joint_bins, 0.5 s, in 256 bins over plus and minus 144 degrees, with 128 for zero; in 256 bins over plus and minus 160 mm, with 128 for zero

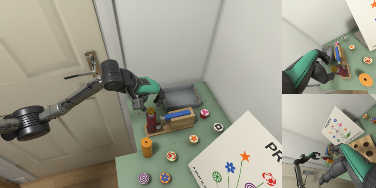R joints 2 22 -8 113 92 -50 42, 440 -46 241, -13 99 10, 95 15 -26, 96, tips 15 -12 123, 21 106 124, 4 106 125, -13 107 122, -28 104 102. L joints 26 29 0 102 16 -89 22, 543 365 180, 0 2 -100, -94 -33 0, 35, tips 15 -23 124, 24 -72 126, 6 -73 125, -10 -40 66, -21 -39 59. Torso joints 319. Base. Camera 473 -11 691, 7 65 -76, 98 -19 -7

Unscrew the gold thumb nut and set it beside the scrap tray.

128 128 128 128 128 128 128 255 128 128 128 128 128 128 128 128 128 128 128 128 128 128 128 135 135 128 113 163 129 79 99 128 128 128 128 128 128 128 128 128 128 128 128 128 128 128 128 128 128 128
